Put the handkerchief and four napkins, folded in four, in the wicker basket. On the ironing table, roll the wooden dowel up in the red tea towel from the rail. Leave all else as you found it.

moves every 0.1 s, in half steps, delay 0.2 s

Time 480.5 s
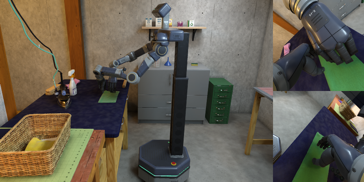C518 R451646697501600501498501400051t515514624i521579625m504580626r488580622l473582610e488586788 L427646697500600499498499400050t515486624i521421625m504421625r487420622l473419609e494604647

R503524501e502506495 L503524501
R503522501 L503522501
R501518502 L503518501
R502510499 L502508499
R502502499
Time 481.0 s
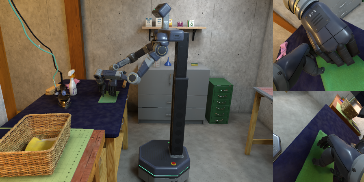C518 R451654697501600501498501400051t515514624i521579625m504580626r488580622l473582610e489589787 L427654697500600499498499400050t515486624i521421625m504421625r487420622l473419609e495605648

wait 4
L503498501
hold
hold
R503502501 L503500501
R503504501 L503504501
R502506499 L503506501
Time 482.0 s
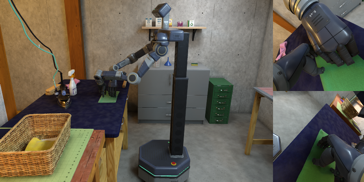C518 R451655697501600501498501400051t515514624i521579625m504580626r488580622l473582610e489589787 L427655697500600499498499400050t515486624i521421625m504421625r487420622l473419609e495605648

R502506499 L502504499
L504504498
hold
L502504499
Rt500505500i500496500m500496500r500496500l500498499 Lt500496500i500504500m500504500r500504500l500503500
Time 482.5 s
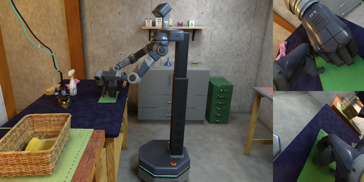C518 R451655697500600500498500400050t515514624i521579625m504579625r488580622l473582610e490590786 L427655698500600499498499400049t515486624i521421625m504421625r487420622l473419609e495605648

Ri500495500m500495500r500495500l500497499 Lt500495500i500505500m500505500r500505500l500504500
Rt500505500r500495500l500497500 Lt500495500r500505500
Rt500504500i500495500m500495500r500494500l500495500 Lt500496500i500505500m500505500r500505500l500504500
Rt500504500i500496500m500496500r500494500l500494500 Lt500496500i500505500m500505500r500505500l500504500
Rt500504500i500496500m500495500r500494500 Li500505500m500505500r500505500l500504500
Rt500504500i500496500m500496500r500494500l500495500 Lt500496500i500505500m500505500r500505500l500504500
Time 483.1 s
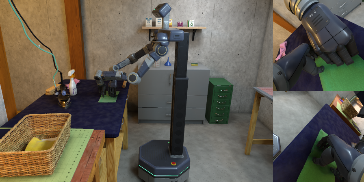C518 R451655697500600500498500400040t515519624i521574625m504573625r488573622l473577609e490590786 L427655698500600500498500400039t515480624i521426625m504427625r487426622l473424609e495605648

Rt500504500i500496500m500496500r500494500l500495500 Lt500496500i500505500m500505500r500505500l500504500
Rt500504500i500496500m500496500r500494500l500495500 Lt500496500i500505500m500505500r500505500l500504500
Rt500504500i500496500m500496500r500494500l500495500 Lt500496500i500505500m500505500r500505500l500505500
Rt500504500i500496500m500496500r500494500l500495500 Lt500496500i500505500m500505500r500505500l500505500
Rt500505500i500496500m500495500r500494500l500496500 Lt500495500i500505500m500505500r500505500l500505500
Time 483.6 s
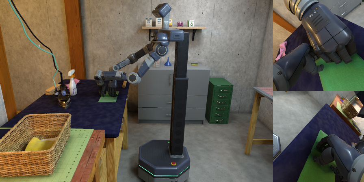C518 R451655697501600500498500400031t515523624i521569625m504568625r488565622l473570609e490590786 L427655698500600500498500400028t515476624i521432625m504434625r487433622l473429609e495605648

Rt500505500i500496500m500495500r500494500l500495500 Lt500495500i500505500m500505500r500505500l500505500
Rt500505500i500496500m500495500r500494500l500496500 Lt500495500i500505500m500505500r500505500l500505500
Rt500505500i500496500m500495500r500494499l500496500 Lt500495500i500505500m500505500r500505500l500505500
Rt500505500i500496500m500495500r500494499l500495500 Lt500495500i500505500m500505500r500505500l500505500
Rt500506500i500496500m500495500r500494500 Lt500495500i500505500m500505500r500505500l500505500
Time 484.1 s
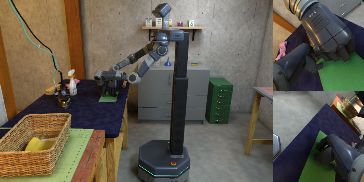C518 R451655697501600501498501400018t515528624i521562625m504560625r488555622l473562609e489590786 L427655698500600499498499400013t515469625i521440625m504442625r487442622l473438609e495605648

Rt500506500i500496500m500495500l500495500 Lt500494500i500505500m500505500r500505500l500505500
Rt500507500i500495500m500495500r500497500l500495500 Lt500494500i500506500m500506500r500505500l500505500
Rt500507499i500495500m500495500l500495500 Lt500493499i500506499m500506499r500506500l500506500
Rt501508499i500495500m500495500l500495500 Lt499497499i500507498m500506499l500506500
Rt501503499i500494500m500494499l500495500 Lt500493498i500504499m501503499
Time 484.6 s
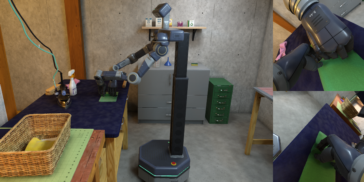C518 R451655697500600501498501400007t514533625i521557625m504553626r488548622l473555609e489590786 L427655698500600499498499400003t516465625i521446626m504448626r487449622l473446610e495605648

Ri500494499 Lt500488496i499506498m501503498
R503506501500500500500i500493498m500499499 Lt501482494i499509496m501504497
Rt501509498i500496499m500498499 Lt501481493i499510496
Rt502515496i499495498m500497498 Lt501481494
Rt502519495i499492497m501495498 Lt501482494
